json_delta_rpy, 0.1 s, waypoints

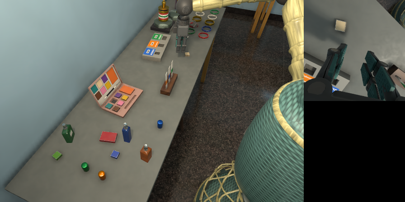R 735 -259 96, 0 0 -100, -65 76 0, 44. Camera 150 632 795, 45 -50 -74, -74 -67 0

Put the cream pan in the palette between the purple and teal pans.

{"arm": {"position": {"x": -4.0, "y": -62.1, "z": -25.2}, "rotation": {"roll": -0.3, "pitch": 0.3, "yaw": -0.5}}}
